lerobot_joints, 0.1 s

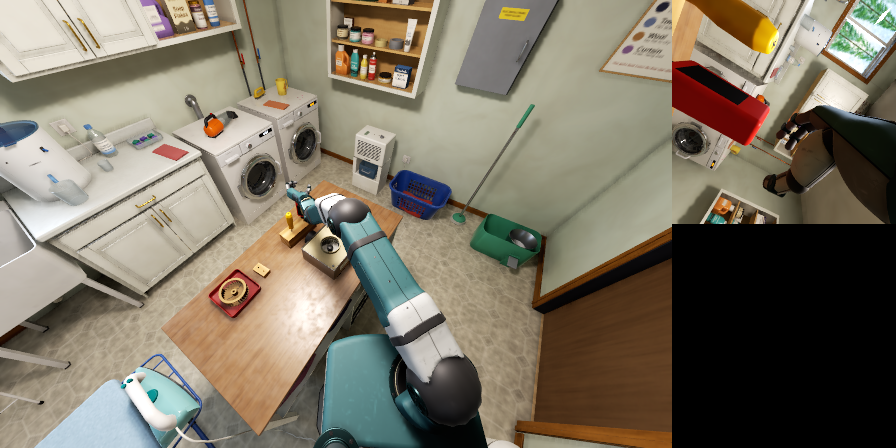R joints -30 71 69 -44 -78, 786 384 272, 97 -12 -20, 14 99 10, 50, tips 11 11 124, 27 80 124, 6 72 120. Torso joints 869. Base. Camera 16 178 955, 63 4 -78, 6 -100 0
{"j1.pos": -30.0, "j2.pos": 71.3, "j3.pos": 68.7, "j4.pos": -44.0, "j5.pos": -78.4, "grip.pos": 52, "thumb_x.pos": 11.5, "thumb_y.pos": 10.9, "thumb_z.pos": 124.0, "index_x.pos": 27.2, "index_y.pos": 80.0, "index_z.pos": 124.2, "middle_x.pos": 5.7, "middle_y.pos": 72.2, "middle_z.pos": 120.2, "t1.pos": 869.0, "forward.pos": 0.0, "left.pos": 0.0, "turn_left.pos": 0.0}

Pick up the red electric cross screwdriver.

{"j1.pos": -30.2, "j2.pos": 65.7, "j3.pos": 71.6, "j4.pos": -32.5, "j5.pos": -71.3, "grip.pos": 58, "thumb_x.pos": 14.9, "thumb_y.pos": 10.5, "thumb_z.pos": 123.8, "index_x.pos": 24.3, "index_y.pos": 82.6, "index_z.pos": 124.9, "middle_x.pos": 6.6, "middle_y.pos": 81.5, "middle_z.pos": 124.3, "t1.pos": 868.9, "forward.pos": 0.0, "left.pos": 0.0, "turn_left.pos": 0.0}
